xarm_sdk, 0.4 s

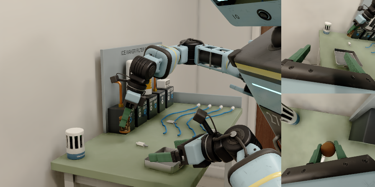R 518 -366 78, 35 -7 -93, -17 -98 1, 38. L 437 -25 93, 66 -70 -28, -73 -69 0, 108. Base. Camera 624 784 412, -14 -97 -20, -99 15 -1
right.set_servo_cartesian([518.2, -366.4, 78.3, 179.4, -20.9, -9.8])
right.set_gripper_position(291)
left.set_servo_cartesian([437.1, -24.6, 92.5, 180.0, -73.9, -46.7])
left.set_gripper_position(833)
base.move(0.0, 0.0, 0.0)

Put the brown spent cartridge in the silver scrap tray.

right.set_servo_cartesian([485.0, -298.0, 99.4, 179.4, -21.0, -0.2])
right.set_gripper_position(0)
left.set_servo_cartesian([437.1, -24.5, 92.5, 180.0, -73.9, -46.7])
base.move(0.1, 0.0, 0.0)
